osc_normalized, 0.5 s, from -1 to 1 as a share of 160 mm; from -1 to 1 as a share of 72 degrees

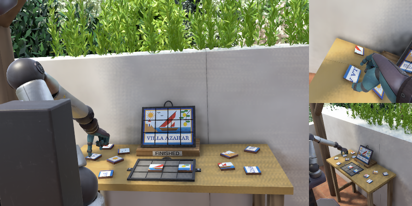R 571 144 38, 7 18 -98, 96 -28 2, 43, tips 16 7 125, 15 87 126, 6 44 74, -10 40 66, -22 39 59. Base. Camera -634 -350 500, 96 17 -20, 16 -98 -6

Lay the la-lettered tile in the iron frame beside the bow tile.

[-0.002, -0.004, -0.111, 0.000, 0.000, 0.000, 0.19, -0.001, 0.030, 0.000, 0.000, -0.031, 0.000, 0.000, 0.000, 0.000, 0.000, 0.000, 0.000, 0.000, 0.000, 0.000, 0.000, 0.000, 0.000]
